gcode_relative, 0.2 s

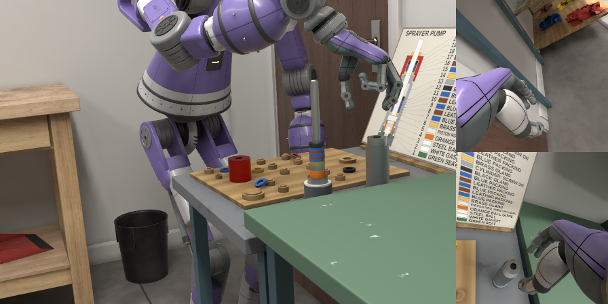R 669 -130 950, -2 4 -100, 79 61 1, 49, tips 15 15 125, 24 79 125, 6 78 125, -10 40 66. L 197 276 435, 0 0 -100, -100 1 0, 34, tips 15 -22 124, 21 -72 125, 4 -71 126, -12 -72 122. Base. Camera 1365 -990 1121, -78 59 -22, 62 78 -7

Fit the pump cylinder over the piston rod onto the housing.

T1 G91 G1 X2.1 Y14.2 Z-27.9 A-1.9 B-0.6 C2.3 S48.4
T2 G91 G1 X0.0 Y0.0 Z0.0 A0.0 B0.0 C0.0 S34.4
